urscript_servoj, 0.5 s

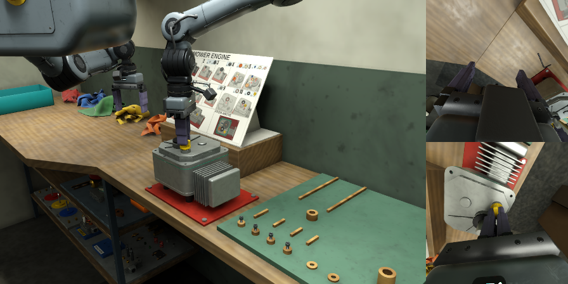R joints 84 23 -112 115 -70 -15 86, 347 -85 187, 0 1 -100, -100 -6 0, 9. L joints 40 -7 25 59 -78 -112 61, 591 230 193, 0 0 -100, 0 -100 0, 94. Torso joints 655. Base. Camera -513 -499 521, 88 34 -34, 34 -94 -4
servoj([1.4643, 0.4075, -1.9500, 2.0013, -1.2170, -0.2650, 1.5069]) # right
rq_move(231) # right
servoj([0.7066, -0.1231, 0.4436, 1.0277, -1.3596, -1.9511, 1.0670]) # left
rq_move(0) # left
set_torso([0.655])
set_base([0.000, 0.000, 0.0000])

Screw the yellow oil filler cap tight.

servoj([1.4620, 0.4120, -1.9484, 2.0044, -1.2215, -0.2708, 2.1476]) # right
rq_move(255) # right
servoj([0.7052, -0.1214, 0.4390, 1.0251, -1.3607, -1.9460, 1.0713]) # left
set_torso([0.656])
set_base([0.000, 0.000, -0.0003])
